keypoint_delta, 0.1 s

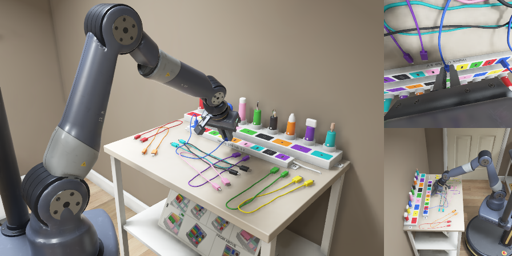R 115 429 995, 29 83 48, -85 -1 53, 11. Base. Camera 481, 0 37 93, 100 0 0

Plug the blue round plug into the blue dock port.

R500479524488514476509514469 B500500500
